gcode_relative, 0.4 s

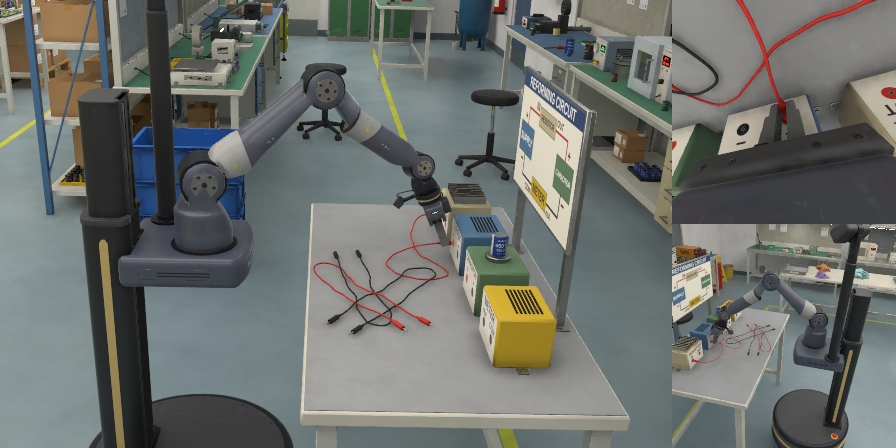R 685 131 53, 37 0 -93, 0 100 0, 10. Base. Camera 343 -1799 853, 2 93 -37, 100 -1 3

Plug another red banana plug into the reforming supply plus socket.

G91 G1 X11.3 Y-0.3 Z0.6 A0.0 B0.0 C0.0 S0.3
M100 (base) -0.4 0.0 0.0
